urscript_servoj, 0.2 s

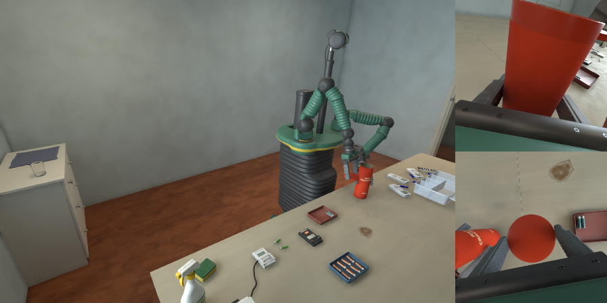R joints 13 19 21 137 -42 11 40, 426 -158 221, 29 2 -96, 11 -99 1, 85. L joints 48 92 33 130 124 48 -54, 430 0 120, 62 -72 -31, -76 -65 0, 78. Torso joints 704. Base. Camera 1155 -1490 981, -78 48 -41, 53 85 -2
servoj([0.2282, 0.3315, 0.3674, 2.3976, -0.7357, 0.1845, 0.7055]) # right
rq_move(58) # right
servoj([0.8381, 1.5995, 0.5756, 2.2741, 2.1668, 0.8433, -0.9489]) # left
rq_move(73) # left
set_torso([0.704])
set_base([0.000, 0.000, 0.0000])

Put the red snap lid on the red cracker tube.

servoj([0.4827, 0.2502, 0.6995, 2.3439, -0.4847, 0.3672, 0.4541]) # right
rq_move(64) # right
servoj([0.8373, 1.5989, 0.5764, 2.2725, 2.1690, 0.8418, -0.9482]) # left
rq_move(80) # left
set_base([0.000, 0.000, -0.0001])
